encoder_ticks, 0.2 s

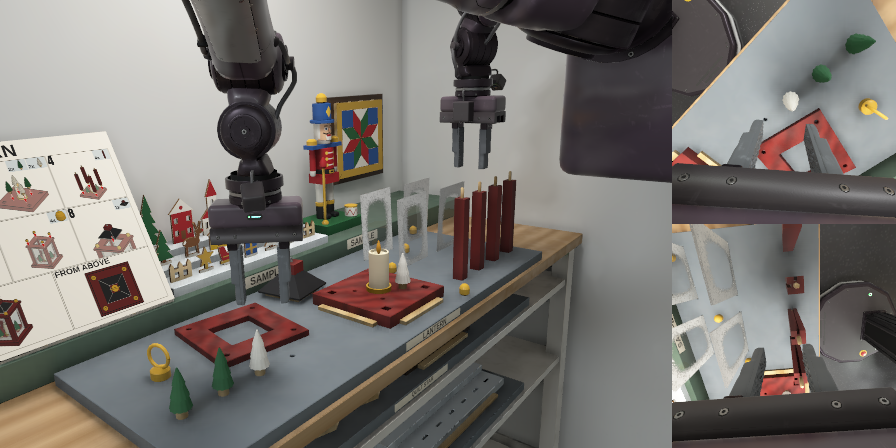R joints 131 53 -129 122 -74 18 63, 409 -239 228, -1 0 -100, -100 0 1, 40. L joints 111 58 -126 113 -69 3 94, 427 281 127, 0 0 -100, 74 68 0, 44. Torso joints 719. Base. Camera -82 719 391, 64 -73 -26, -76 -65 -3
3538,2652,585,3434,1205,2251,2765,40,3308,2713,619,3330,1258,2085,3118,44,719,0,0,2048

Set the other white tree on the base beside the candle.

3540,2651,586,3432,1204,2253,2764,40,3235,2714,617,3287,1300,2045,3105,44,718,0,0,2048
